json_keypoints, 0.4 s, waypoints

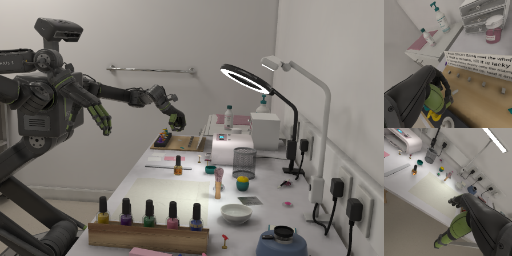R 342 -477 203, 0 0 -100, 100 0 0, 96, tips 15 -12 123, 21 106 124, 4 106 125, -13 107 122, -28 104 102. L 524 227 49, 14 -7 -99, -61 -79 -3, 0, tips 18 -39 106, 19 -52 108, 7 -44 72, -10 -41 64, -21 -40 57. Base. Camera 741 -1560 455, -9 97 -21, 100 9 3
{"right": {"points": [342.1, -477.6, 323.3, 284.1, -477.4, 203.4, 400.1, -477.3, 203.3], "thumb": [14.9, -12.0, 123.1], "index": [21.1, 105.6, 124.2], "middle": [3.9, 106.3, 125.3], "ring": [-12.5, 106.7, 121.6], "little": [-28.2, 104.4, 102.2]}, "left": {"points": [506.6, 235.9, 167.0, 517.4, 219.1, 48.2, 529.6, 234.9, 48.8], "thumb": [17.6, -38.7, 106.3], "index": [19.0, -52.1, 107.9], "middle": [6.6, -43.6, 71.6], "ring": [-9.7, -40.8, 63.6], "little": [-21.5, -39.8, 57.2]}, "base": [0.0, 0.0, 0.000]}

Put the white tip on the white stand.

{"right": {"points": [342.4, -477.6, 323.2, 284.4, -477.5, 203.2, 400.4, -477.4, 203.2]}, "left": {"points": [507.1, 233.6, 122.0, 518.7, 216.5, 3.2, 531.2, 237.8, 3.9], "thumb": [17.6, -32.7, 106.3], "index": [18.1, -60.5, 108.0], "middle": [6.6, -43.6, 74.4], "ring": [-9.6, -40.4, 66.4], "little": [-20.7, -38.8, 60.0]}, "base": [0.0, 0.1, 0.000]}
